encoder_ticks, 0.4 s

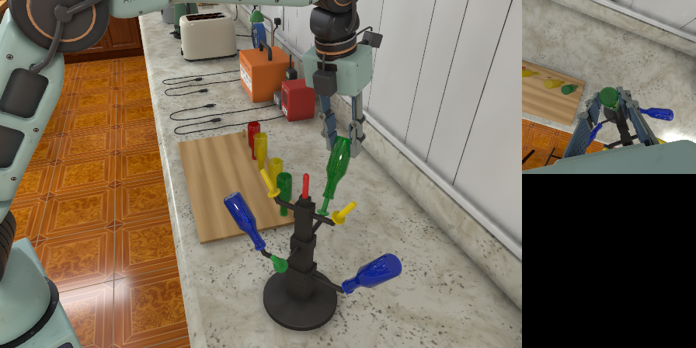R joints 22 29 11 70 -5 70 -24, 620 -161 296, 20 -3 -98, 19 -98 7, 37. Torso joints 419. Base. Camera 101 -559 680, 51 64 -58, 77 -64 -2
2303,2381,2168,2845,1995,2840,1776,37,419,0,0,2048

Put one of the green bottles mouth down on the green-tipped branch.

2318,2363,2166,2921,2000,2784,1766,33,419,0,0,2048
